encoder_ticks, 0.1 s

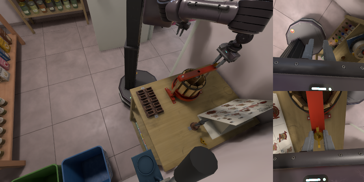R joints 117 41 -127 105 -71 16 -60, 459 -230 1033, -7 -5 -100, -49 87 -1, 22. L joints 89 58 -126 131 -60 -24 -143, 280 213 895, 0 0 -100, 86 -50 0, 22. Torso joints 824. Base. Camera -8 -835 1618, -1 48 -87, 99 14 6
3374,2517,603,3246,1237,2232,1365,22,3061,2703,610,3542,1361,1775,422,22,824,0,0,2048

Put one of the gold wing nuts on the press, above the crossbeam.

3369,2517,601,3244,1241,2228,1364,0,3061,2703,610,3542,1361,1775,422,22,823,0,0,2048
